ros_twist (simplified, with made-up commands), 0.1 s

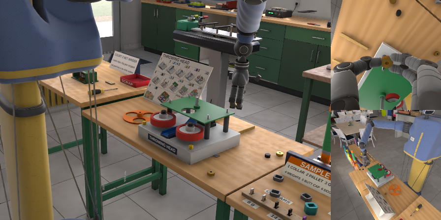R 688 -422 953, 1 0 -100, -84 -54 -1, 16, tips 0 -20 157, 15 18 159, -15 18 159. Base. Camera -515 -1518 1548, 55 75 -36, 81 -58 3

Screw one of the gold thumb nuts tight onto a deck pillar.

twist: {linear: {x: -0.051, y: 0.128, z: -0.003}, angular: {x: 0.04, y: 0.04, z: 0.37}}
gripper: {position: 0.001}
thumb: {thumb_x: 0.000, thumb_y: -0.011, thumb_z: 0.003}
index: {index_x: 0.000, index_y: 0.015, index_z: 0.009}
middle: {middle_x: 0.000, middle_y: 0.000, middle_z: 0.000}
cmd_vel: {linear: {x: 0.000, y: 0.000}, angular: {z: 0.00}}
